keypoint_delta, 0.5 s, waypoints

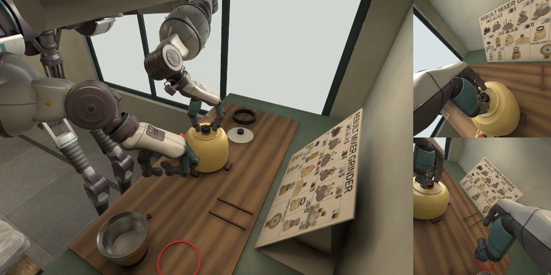R -97 432 394, 0 100 0, 100 0 1, 22, tips 24 29 133, 25 88 135, 9 54 93. L -8 457 643, 0 100 -2, -97 -1 -26, 33, tips 21 -31 153, 34 -84 154, 9 -85 154. Base. Camera 629, -1 62 78, 100 2 0

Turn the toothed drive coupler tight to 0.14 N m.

R500500500505500501496500501t500500500i500500500m500500500 L498499498520502483481500529t500500500i500501500m500500500 B500500500
